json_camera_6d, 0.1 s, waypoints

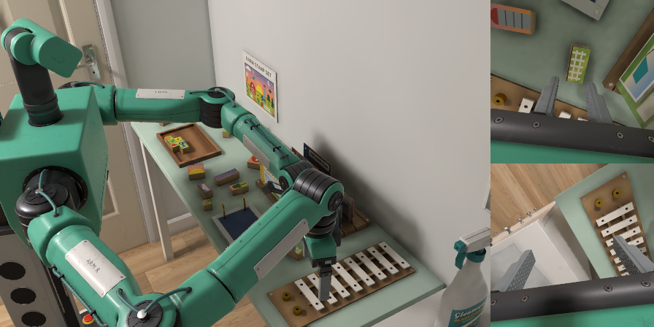R 145 223 1046, 6 82 57, -15 -55 82, 110. L 140 206 1351, 6 83 56, 73 -42 54, 37. Base. Camera 1004, -6 -82 -57
{"right": {"position": [0.145, 0.223, 1.046], "rotation": [-0.987, 0.134, -0.092, -0.152, -0.553, 0.819], "gripper": 0.110}, "left": {"position": [0.140, 0.206, 1.351], "rotation": [-0.678, -0.376, 0.632, 0.732, -0.418, 0.537], "gripper": 0.037}, "base": [0.000, 0.000, 0.000]}

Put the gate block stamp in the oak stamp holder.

{"right": {"position": [0.145, 0.223, 1.047], "rotation": [-0.987, 0.135, -0.092, -0.152, -0.553, 0.819], "gripper": 0.110}, "left": {"position": [0.140, 0.216, 1.363], "rotation": [-0.672, -0.379, 0.636, 0.738, -0.415, 0.533], "gripper": 0.037}, "base": [0.000, 0.000, 0.000]}
